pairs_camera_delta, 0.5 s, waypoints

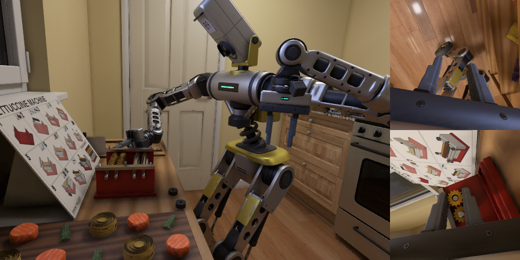R -272 78 828, -49 28 -83, 12 96 25, 23. L 211 26 589, -5 97 22, -95 -11 29, 40. Base. Camera 341, 5 -97 -22

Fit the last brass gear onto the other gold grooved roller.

R: position x=+2 y=+2 z=-7 rotation rx=-0.3 ry=+0.2 rz=-0.3 grip=+10 | L: position x=+0 y=+0 z=+0 | base forward=+0 left=+0 turn_left=+0.0
